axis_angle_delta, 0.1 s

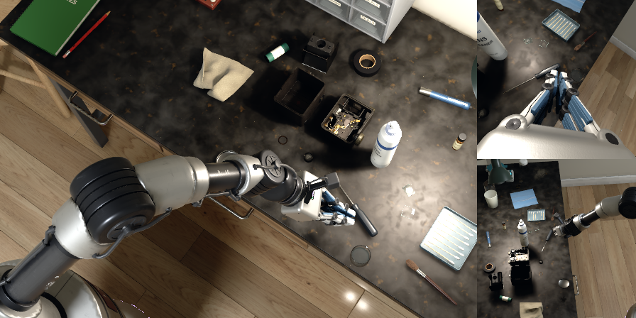R 582 -365 890, 28 -58 -76, -90 -44 0, 5. Camera 204 -479 2196, 26 26 -93, 58 -81 -6

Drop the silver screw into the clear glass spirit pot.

position: -0.9 -2.8 -0.2; gripper: 0.4
